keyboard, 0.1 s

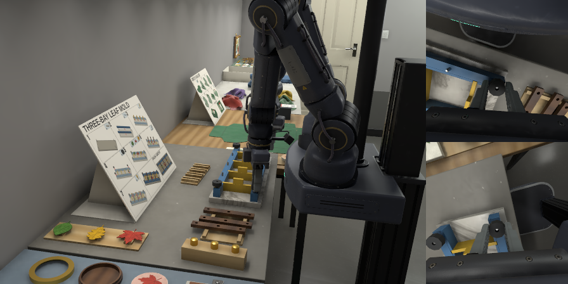R 225 500 1502, 0 100 0, 93 0 -36, 27. L 146 500 1131, 0 100 0, 4 0 -100, 29. Base. Camera 570, 1 31 95, 100 -3 0

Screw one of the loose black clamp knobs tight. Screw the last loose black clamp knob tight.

R> e12 x27 L> e12 x29
